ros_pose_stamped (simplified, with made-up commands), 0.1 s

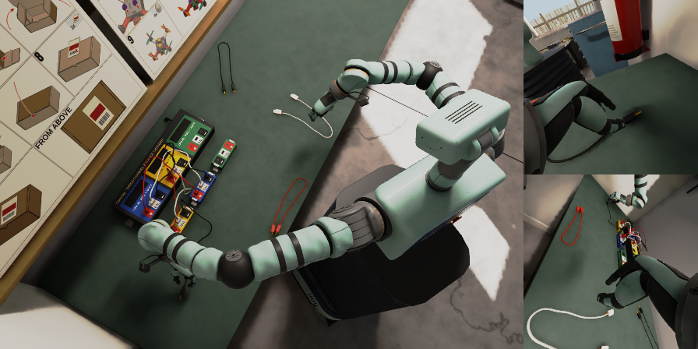R 425 39 143, 9 0 -100, 0 100 0, 10, tips 12 23 105, 13 56 106, 6 36 62. L 193 665 43, -30 31 -90, 72 69 0, 13, tips 13 -21 105, 13 -57 106, 6 -37 62. Base. Camera -11 638 1333, 28 -26 -93, -53 -85 8
right_pose: {position: {x: 0.4254, y: 0.0388, z: 0.1434}, orientation: {x: -0.001, y: 0.999, z: 0.000, w: 0.043}}
right_gripper: {position: 0.0102}
right_thumb: {thumb_x: 0.0125, thumb_y: 0.0231, thumb_z: 0.1046}
right_index: {index_x: 0.0127, index_y: 0.0555, index_z: 0.1057}
right_middle: {middle_x: 0.0055, middle_y: 0.0363, middle_z: 0.0624}
left_pose: {position: {x: 0.1935, y: 0.6649, z: 0.0430}, orientation: {x: -0.384, y: -0.897, z: -0.085, w: 0.203}}
left_gripper: {position: 0.0131}
left_thumb: {thumb_x: 0.0128, thumb_y: -0.0213, thumb_z: 0.1047}
left_index: {index_x: 0.0130, index_y: -0.0570, index_z: 0.1058}
left_middle: {middle_x: 0.0057, middle_y: -0.0370, middle_z: 0.0620}
base: {forward: 0.0000, left: 0.0000, turn_left: 0.000}

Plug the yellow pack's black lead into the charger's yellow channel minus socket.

right_pose: {position: {x: 0.4253, y: 0.0387, z: 0.1434}, orientation: {x: -0.001, y: 0.999, z: 0.001, w: 0.043}}
right_gripper: {position: 0.0107}
right_thumb: {thumb_x: 0.0120, thumb_y: 0.0227, thumb_z: 0.1052}
right_index: {index_x: 0.0126, index_y: 0.0556, index_z: 0.1058}
right_middle: {middle_x: 0.0055, middle_y: 0.0362, middle_z: 0.0622}
left_pose: {position: {x: 0.1858, y: 0.6736, z: 0.0267}, orientation: {x: -0.385, y: -0.894, z: -0.093, w: 0.211}}
left_gripper: {position: 0.0128}
left_thumb: {thumb_x: 0.0130, thumb_y: -0.0213, thumb_z: 0.1047}
left_index: {index_x: 0.0130, index_y: -0.0571, index_z: 0.1058}
left_middle: {middle_x: 0.0057, middle_y: -0.0368, middle_z: 0.0614}
